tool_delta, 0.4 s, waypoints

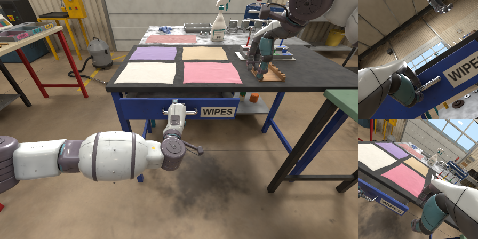R 267 241 555, -1 100 0, 1 0 100, 50, tips 21 23 153, 30 93 155, 6 94 155. L -2 459 588, 1 56 83, 0 83 -56, 7, tips 22 -45 153, 30 -72 154, 6 -73 154. Base. Head 0 40. Camera 1235, 0 64 77, 100 0 0

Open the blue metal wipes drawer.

R500499499500500500499t500500500i500499500m500499500 L500579380500500500493t503473489i499519492m500509496 B500500500 E499500
